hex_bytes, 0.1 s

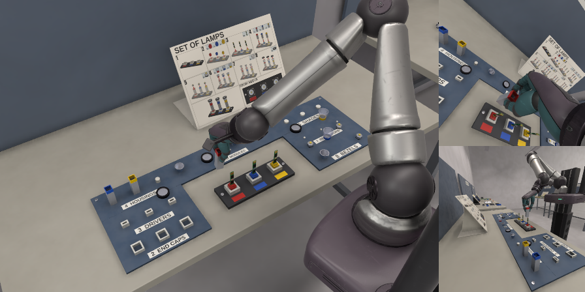R -23 808 783, -3 100 5, -53 -6 85, 5, tips 19 34 124, 15 63 125, 7 45 63, -10 43 56, -22 41 51. Camera 962, -2 70 71, 100 3 0

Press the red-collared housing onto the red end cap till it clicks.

7D77DE8257F4801801FFF800800800800800800800800800800800800800800800
